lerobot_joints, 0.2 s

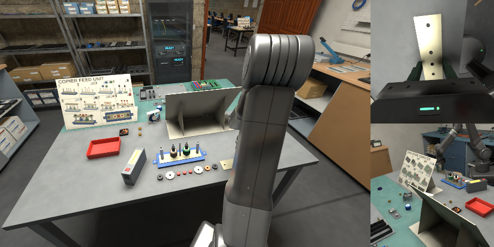R joints -20 35 100 0 45 -115, 480 84 15, 0 0 -100, -71 -70 0, 52. Torso joints 419. Base. Camera -95 47 625, 67 42 -61, 53 -85 0
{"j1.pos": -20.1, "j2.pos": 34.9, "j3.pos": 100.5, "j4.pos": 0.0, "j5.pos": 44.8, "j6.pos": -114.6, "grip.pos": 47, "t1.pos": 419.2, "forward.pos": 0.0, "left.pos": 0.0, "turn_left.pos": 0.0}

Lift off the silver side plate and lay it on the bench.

{"j1.pos": -20.1, "j2.pos": 35.4, "j3.pos": 100.5, "j4.pos": 0.0, "j5.pos": 44.5, "j6.pos": -114.7, "grip.pos": 60, "t1.pos": 419.3, "forward.pos": 0.0, "left.pos": 0.0, "turn_left.pos": 0.0}
